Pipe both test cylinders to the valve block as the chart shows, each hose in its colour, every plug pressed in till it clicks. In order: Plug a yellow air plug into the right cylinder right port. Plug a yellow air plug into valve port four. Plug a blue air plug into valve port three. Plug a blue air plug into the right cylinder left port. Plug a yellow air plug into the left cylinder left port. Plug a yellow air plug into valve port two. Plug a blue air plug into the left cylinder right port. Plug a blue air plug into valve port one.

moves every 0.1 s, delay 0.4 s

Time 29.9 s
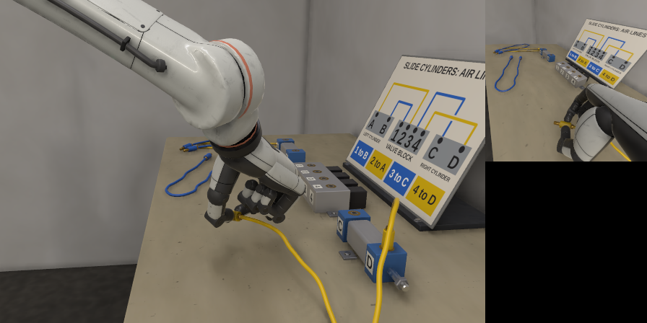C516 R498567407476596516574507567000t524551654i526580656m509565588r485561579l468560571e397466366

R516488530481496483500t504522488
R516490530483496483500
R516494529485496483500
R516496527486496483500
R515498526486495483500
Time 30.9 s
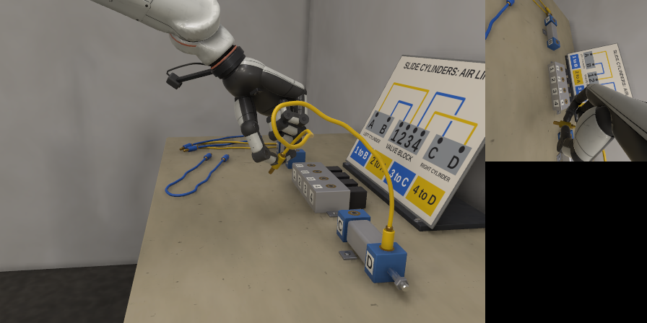C516 R520554435534583456572508569000t524551655i528580656m509564589r485561579l469560572e392466388

R517506516490493485500
R517506514491493485500
R517506510492494487500
R518508507493494489500
R519509504494494490500
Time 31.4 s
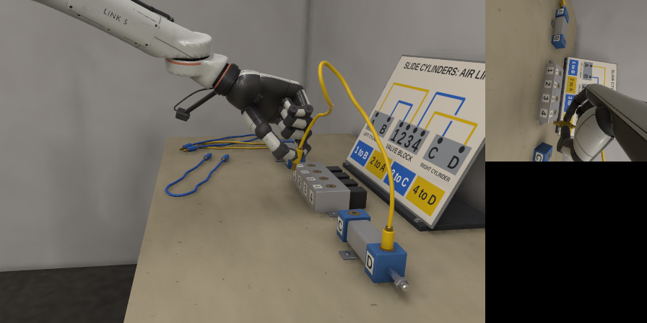C516 R530555445556564447566504575000t524551655i528580656m509564589r485561579l469560572e395471396

R519509500496496492500
R516508495498498495500
R513506492499499497500
R508504493499499499500
R504502495t504518491i502483491m500501499
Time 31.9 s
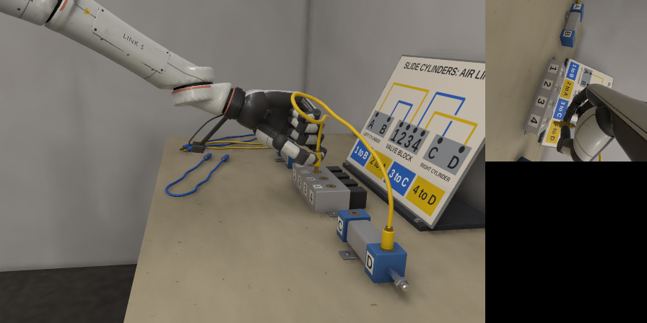C516 R540557450572544447559502581000t524551655i528580656m509564589r485561579l469560572e400478402

Rt503514493i501487493m500501498r500501498l500500499
Rt502511495i498491495r500501499
Rt503511494i495491495
Rt503513494i500489494m500500501r500500501l501500501
Rt502511495i501491496
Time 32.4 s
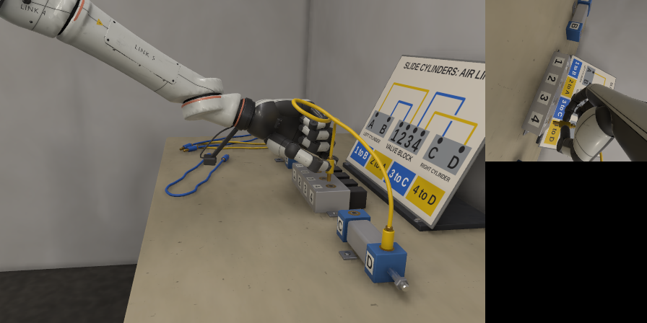C516 R546560448574541447558501582000t524551655i533579657m509565588r485561579l469560571e404482402

hold
R500499498m500499501
hold
R500499498
hold
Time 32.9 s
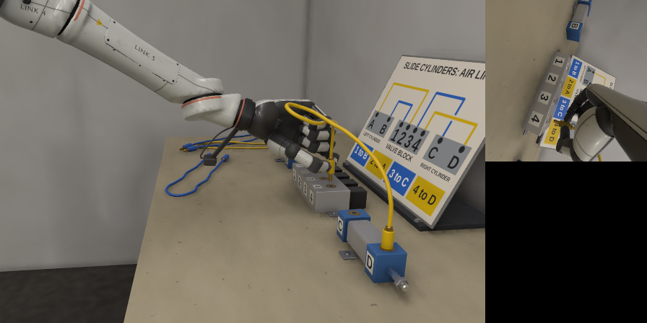C516 R546560448574541447558501582000t525551655i526580657m509565588r486562579l468560572e404482402

hold
hold
hold
hold
hold
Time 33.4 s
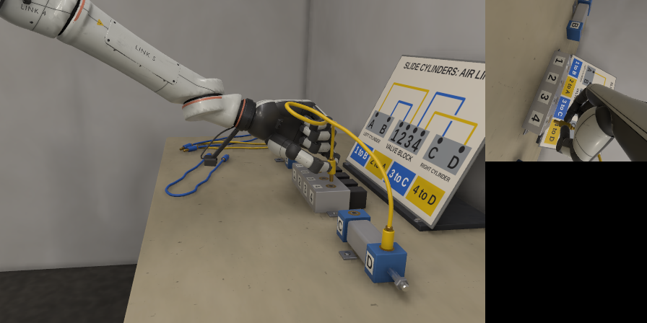C516 R546560448574541447558501582000t525551655i526580657m509564589r486562579l468560572e404482402

hold
hold
hold
hold
hold
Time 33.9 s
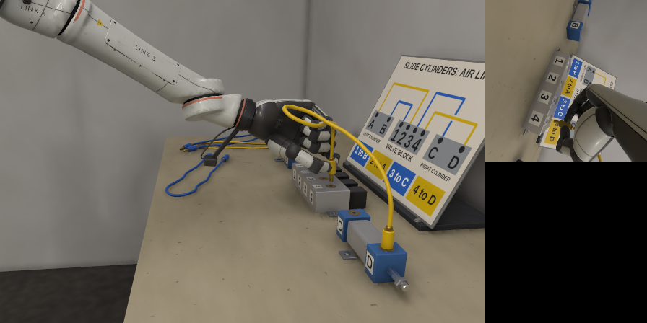C516 R546560448574541447558501582000t525551655i526580657m509564589r486562579l468560572e404482402

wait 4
R502502498501500500500
R504505498502500501500
R503506498502500501500
R500505499
R498503499
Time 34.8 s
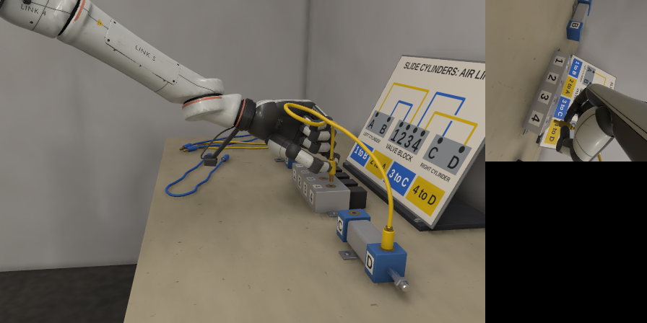C516 R546560448574541447558501582000t525551655i526580657m509564589r486562579l468560572e404482402

R497500499
R496500499t501512494i502488493l501499501
R496500499t501515493i503486492
R496500499t501517492i503484491
R496500499t502519490i504482489
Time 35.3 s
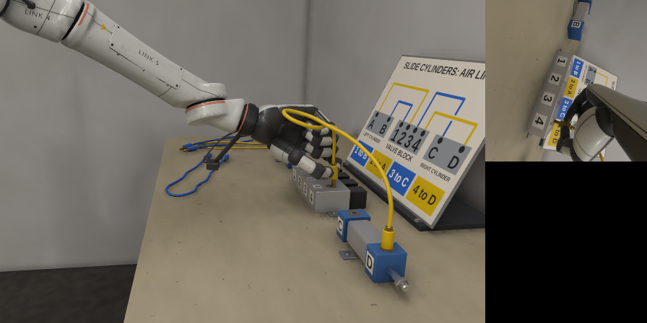C516 R547563448574542448558500582000t525551655i526580657m509564589r486562579l468560572e406484402

R499500499t502517492i503484491
R501500498t502519491i504482489
R502500498t502518491
R501500498t502514493i503486492m500501499l500501499
R500501498
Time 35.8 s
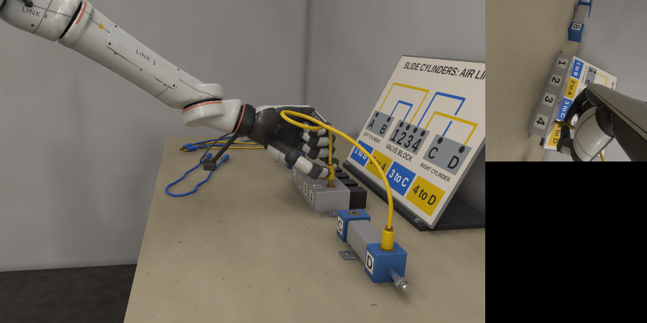C516 R546563448574542448557500582000t524551655i526580657m509564589r486562579l469559572e405483402

Rt501511495i502489494r500500499
R499500498l501500500
Rt501513494i502487493m500499501
Rt501515492i503485491
Rt502517491i504483490
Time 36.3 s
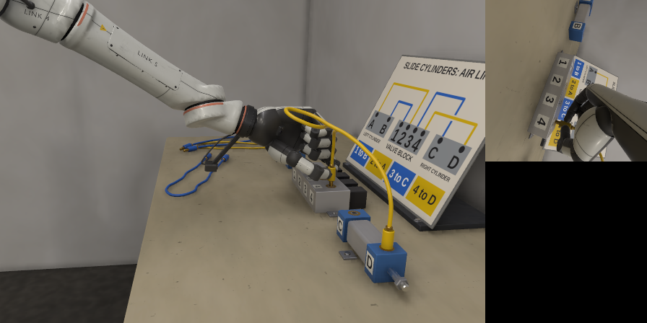C516 R546564448574543448558500582000t524551654i526580657m509565588r486562579l468560571e405484402

Rt502519490i504481488
R499501498t502521489i502478486
R498503497
R499502498
R499504498t506519490
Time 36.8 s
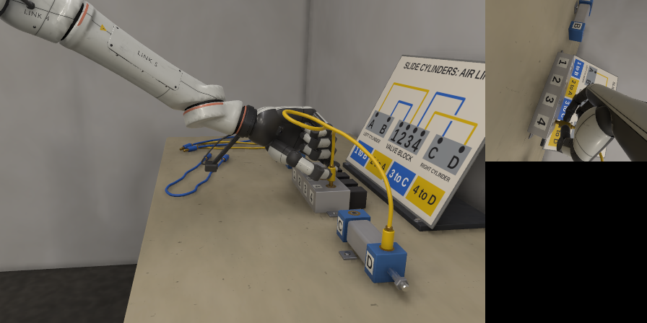C516 R547564448574542448558499582000t524552654i534581658m509564589r486562579l469560571e406484402

R499507498
R499509498
R499508498
R499511497
R499512497
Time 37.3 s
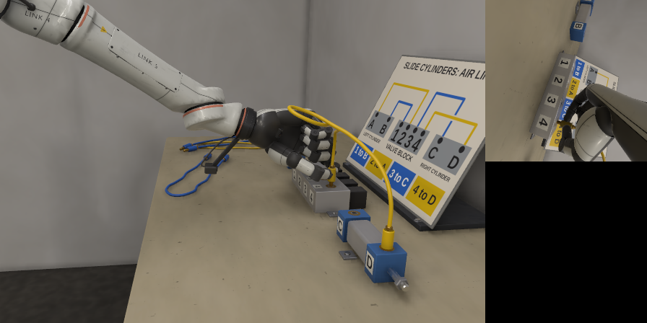C516 R546565448574543448558500582000t522553654i527581657m509564589r486562579l469560571e406484402

hold
R499508498
hold
hold
R499501498500500500500
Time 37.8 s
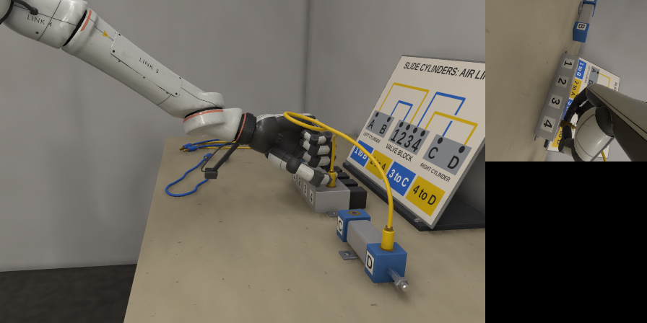C516 R546568448574542448558499582000t521553653i527581657m509564589r486562579l469560571e406485403

R499495498t506515494i503482490
R500494499t502505498i501494497
R499496499t498499500i498500500
Ri495501499
Rt498498499i498502499
Rt499498499i499502499
Rt500494500i499506499m500499503r500499502l500499502
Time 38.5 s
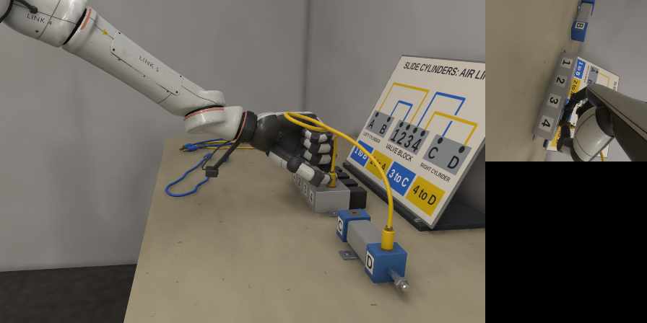C516 R547566448574543448558499582000t525552654i532581658m509564589r486562579l469560571e406485402

Rt502494501i499506500m500499508l501496504
Rt503496501i499504500m500497510r500497509l501498505
Rm500498510r500498505l501498508
Rm500500508r500498509l501499507
Rm500501506r500499507l500500504
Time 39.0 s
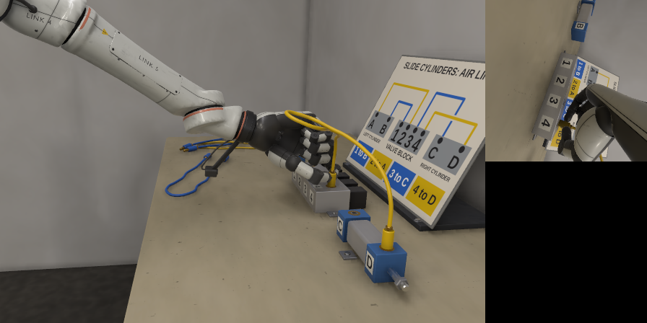C516 R546566448574542448558499582005t521548653i526585657m509563589r486561579l468560572e406485402

Rm500501503r500499506l501500502
Rm500500502l501500502
Rr500500502
R498498500l500500502
R492497504501500500500l500499502
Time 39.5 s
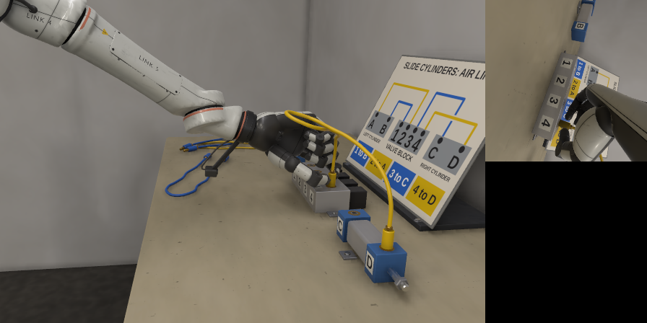C516 R546566448574542448558499582010t524544654i525589657m509561604r486558590l469556581e406485402

R485494511502500501500
R479490518505502503500
R475488523509504505500
R473488527513505507500
R473487529516506510500t500497500i499503499
R474488532517507511500t500495500i499505499
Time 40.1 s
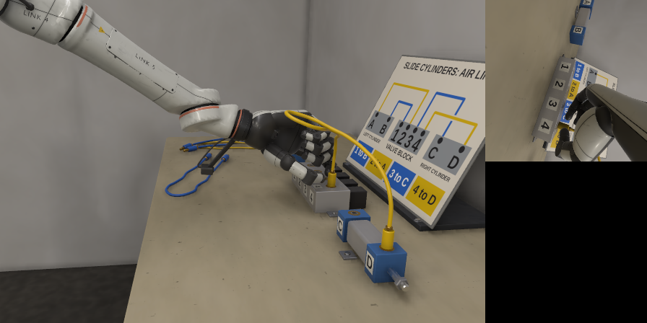C516 R543566450574544449557498582010t524544654i525589657m509561605r486557594l470555585e404483403

R475490533517507512500t500495500i499505500
R475493534517506512500
R475493534518506513500
R476495534518506513500
R477497535518505514500
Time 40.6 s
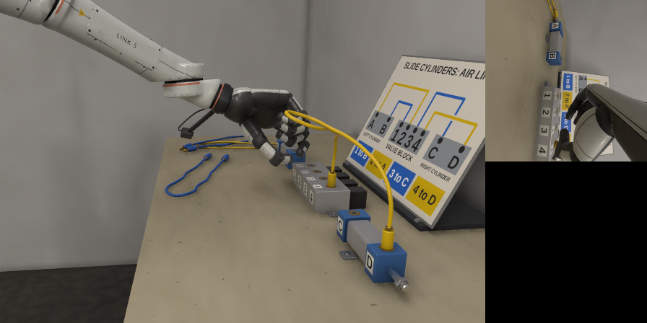C516 R527560469560568457567487573015t524541654i524593656m509561606r486557594l470555585e396478406

R478500536518505514500
R479503535518505515500
R479506534517505516500
R480508533517505516500
R482511533517504515500
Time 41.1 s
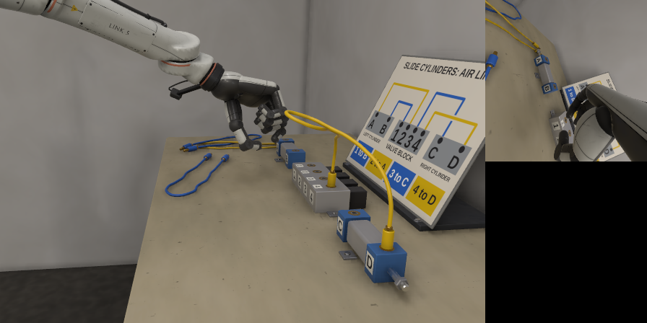C516 R513560490536591479579483559017t524539654i524594657m509561606r486557594l470555585e395480410

R483513531517504515500
R486514527515504514500
R489515523513504512500
R490516519510502509500
R491515516507501506500
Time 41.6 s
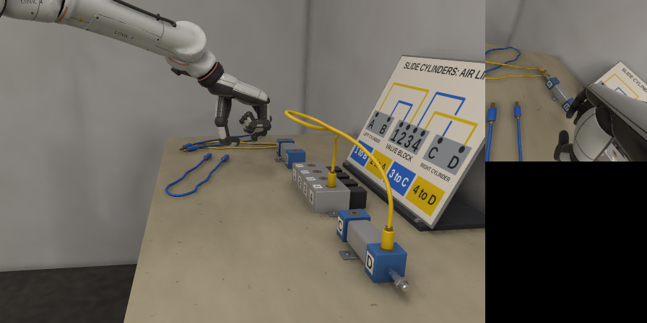C516 R502565509511599504587489548017t524539654i524594657m509561606r486557594l470555585e397485414

R493511512504501504500
R495509508502500502500
R497505504
R498502501
hold
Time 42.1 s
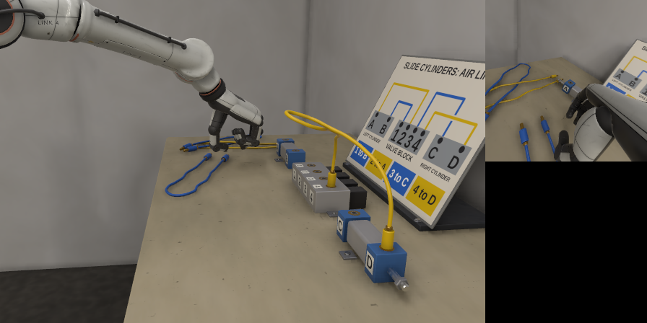C516 R494573523492597523591498542017t524539654i524594657m509561606r486557594l470555585e401492417

R499500499
hold
hold
R495500506
R491501513500499500500
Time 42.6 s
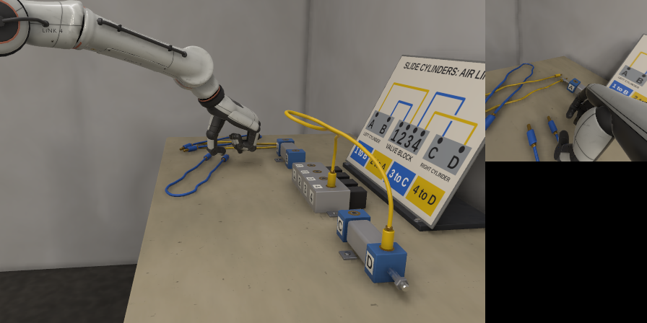C516 R493576526490596525591499542017t524539654i524594657m509561606r486557594l470555585e401494419

R489502516
R491502515500499500500
R495504508
R498506502
R499507499
R499508499
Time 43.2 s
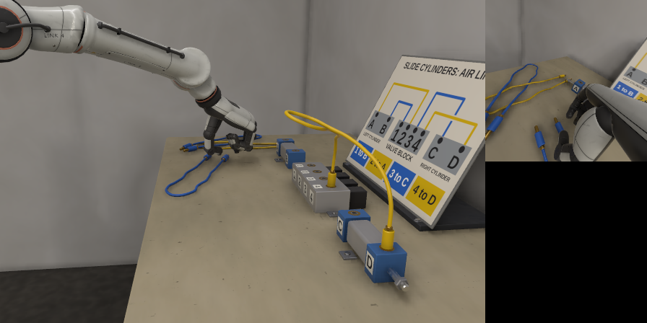C516 R489577532489596525590499543017t524539654i524594657m509561606r486557594l470555585e400498422

R499506499
R500504498501502500500
R505501495502511501500
R510499491503521502500
R510499490504525501500
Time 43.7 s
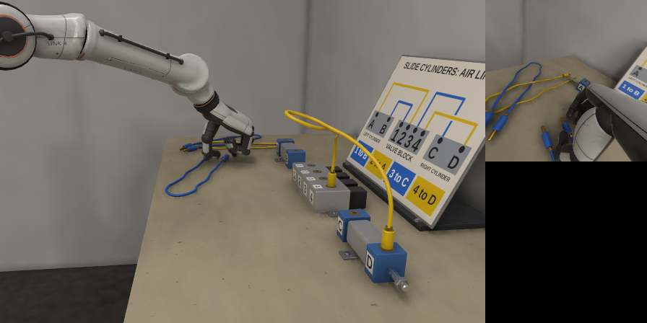C516 R489581534489596524590499544017t524539654i524594657m509561606r486557594l470555585e401500423

R509499490505526500500
R507499491506526500500
R505499491508527499500
R503500492509526498500
R501500493511525497500
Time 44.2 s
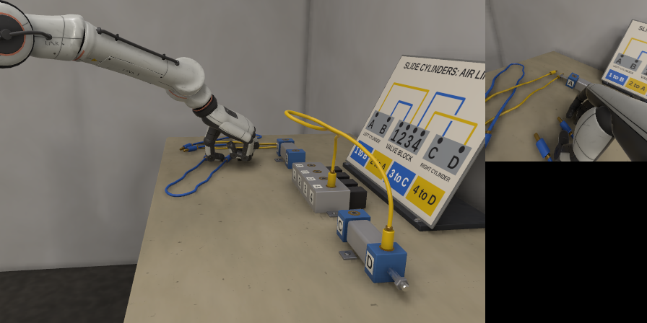C516 R492583532494595531598500519018t524539654i524594657m509561606r486557594l470555585e399498424

R499500493511524496500
R497497495508517496500
R496494498t500504500i500499500
R492489494t500506500i500495500
R489484486
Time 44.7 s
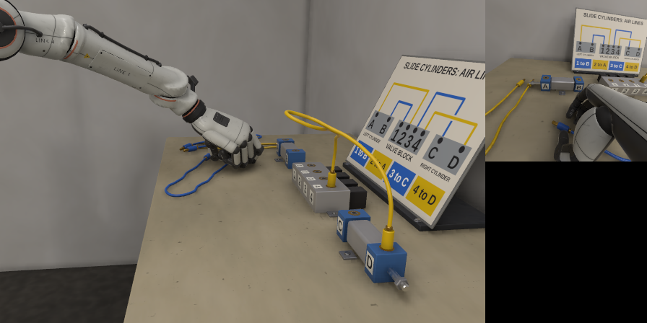C516 R496582528514588546596500471018t524539654i524594656m509561606r486557594l470555585e395496426

R489486482t500499500i500499500
R492493484t501504498i501495497m500500498r500500497l501501498
R495499490t500499500i500498500m500501500r500500499l501500500
R498499496t500501499i500496499m500500499l500500499
Rt500498501i500501501m500500501r500500501l500500501
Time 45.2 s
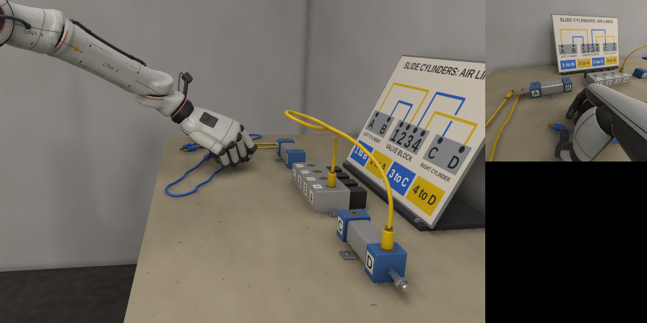C516 R493577524524583550590499457010t524544654i524590657m509561605r486557594l470555585e390488423

Rt500502500i500498499
Rt500500501i500501501
R501500503500498500500
R503502510500494500500
R504504512500494500500
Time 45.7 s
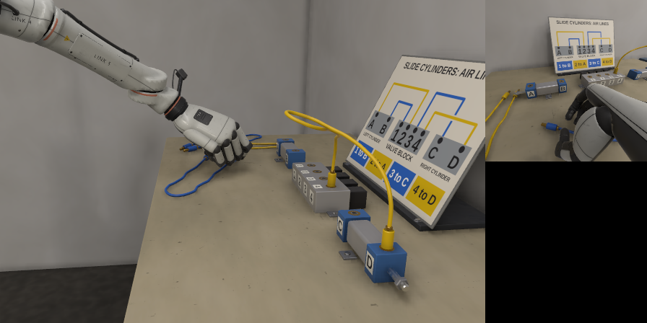C516 R491577521524584549590499457009t524544654i525588656m509561605r486557593l470556584e389486422

R503505510
R502505509
R502507509
R503507507
R502506504
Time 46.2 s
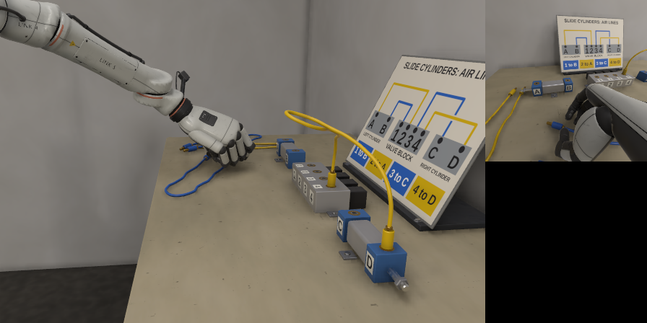C516 R493579525521584550593499463009t524545655i525589657m509561605r486557593l470556585e391489423

R500502501
hold
hold
Rt500501500i500499500
Rt500505500i500495500
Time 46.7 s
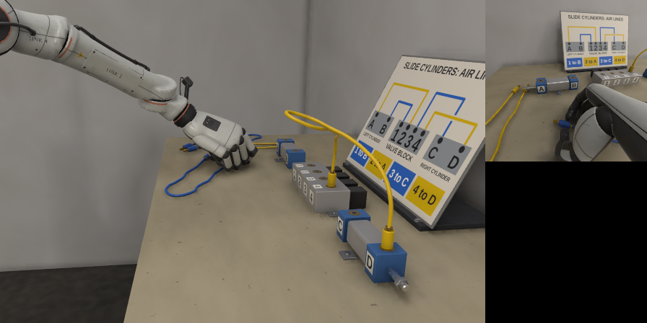C516 R494582530521584551593499463009t524545654i525589657m509561605r486557593l470556585e392495426

hold
Ri501495500
Rt500502500i501495500
Rt499502500i500495500
Rt500499499i500499499
Rt500508496i501492495m500500498r500500498l500500498
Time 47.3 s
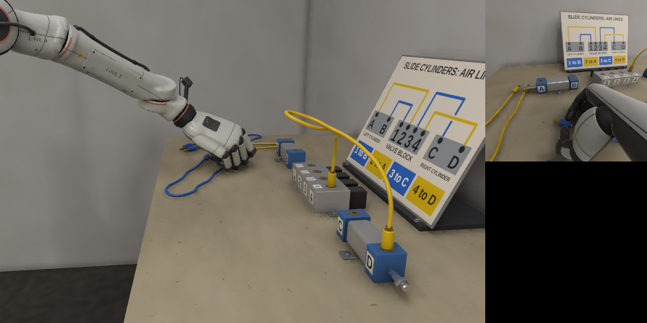C516 R494582530521584551593499463003t525549654i525585657m509561605r486557593l470556585e392495426

Rt502516492i503485491m500499495r500500496l501500496
Ri503484491r500500496l501501496
Rt501512495i502488494m500500495r500500496l501501496
R500498500t501508497i502492497m500500495r500500496l501501496
Rr500500496
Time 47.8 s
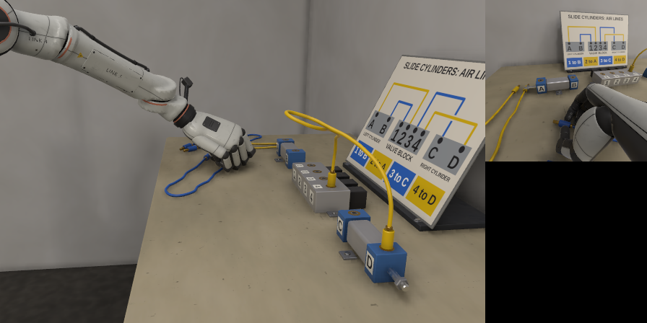C516 R494583529521584551593499463000t525550653i526581656m509561604r486557592l470556584e392495426

Rm500500496r499501496l500501497
Ri501491496m500500496r499501496l500501497
hold
Rm500501496r500501496l500501497
hold
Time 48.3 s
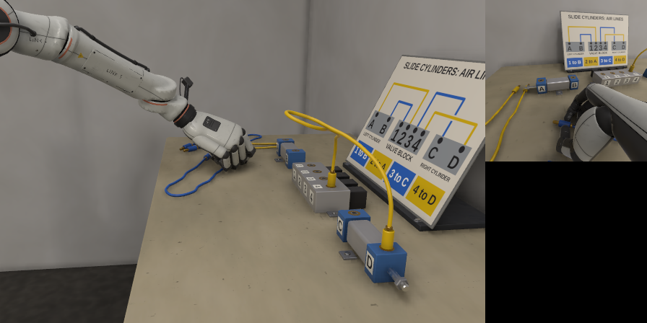C516 R494583530521584551593499463000t525551654i527581656m509561596r486557586l470557577e392495427

hold
R500490498500499500500m500502498r500502499l500501499
R501481497499498498500
R503472493495496495500t501509496i502490495r499502499
R505469488490493493500
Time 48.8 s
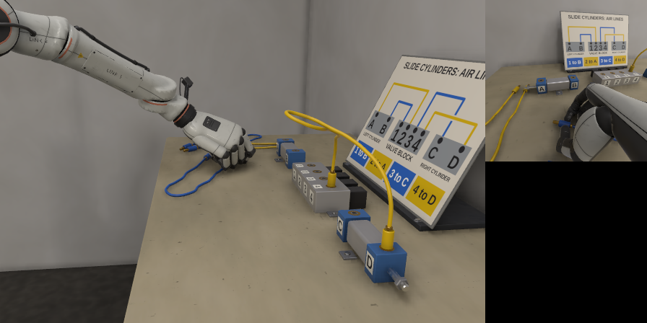C516 R494583530521584551593499463000t525551654i526581656m509562590r486559581l469559573e392495427

R509469484486490491500
R511472480482488490500t501512495i502488494
R512477477480488489500t501514494i502486492
R514480476480488489500t502516493i503484491
R516484474480488490500t503518491i504483490
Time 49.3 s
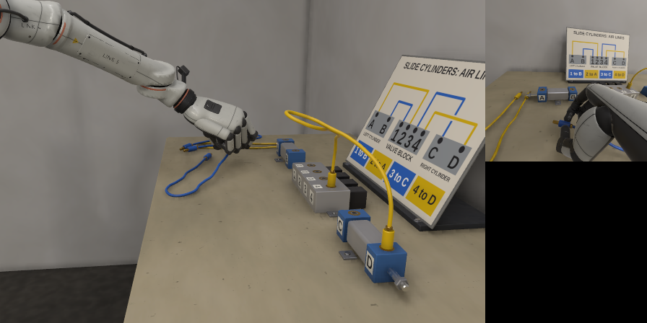C516 R497569525525588541596485474000t525551654i526581656m509564589r485561580l469560572e391489423

R517486472480488490500t503520490i504481488
R517488472480488490500
R517490472479489490500t503522489i497480488
R518492472479489491500
R517494472479489491500
